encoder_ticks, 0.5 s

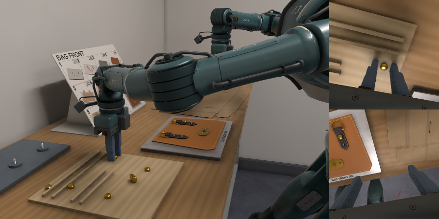R joints 92 71 -85 130 -85 95 -121, 338 -270 167, 0 0 -100, 0 -100 0, 92. L joints 74 26 -85 70 77 -84 44, 553 152 21, 0 0 -100, 0 -100 0, 24. Torso joints 366. Base. Camera 188 841 371, 29 -91 -28, -95 -30 -1
3097,2861,1081,3530,1083,3127,672,92,2894,2342,1085,2849,2928,1090,2552,24,366,0,0,2048

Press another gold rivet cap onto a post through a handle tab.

3097,2861,1081,3530,1083,3127,672,92,2894,2342,1085,2849,2928,1090,2553,0,366,0,0,2048
